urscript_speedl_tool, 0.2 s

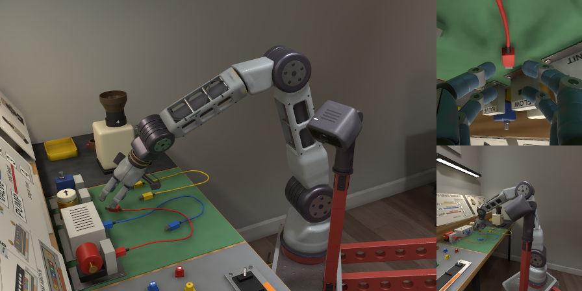R -305 651 1075, -56 81 14, -26 -1 -97, 31, tips 18 -24 146, 18 24 147, -18 24 146, -18 -24 147. Base. Camera 698, -1 42 91, 100 1 0

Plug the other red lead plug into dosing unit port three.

speedl(in_tool([0.021, -0.001, 0.056, 0.00, 0.00, 0.00]), a=5)
rq_move(192)
set_thumb([0.000, 0.000, 0.000])
set_index([0.000, 0.000, 0.000])
set_middle([0.000, 0.000, 0.000])
set_ring([0.000, 0.000, 0.000])
set_base([0.000, 0.000, 0.00])
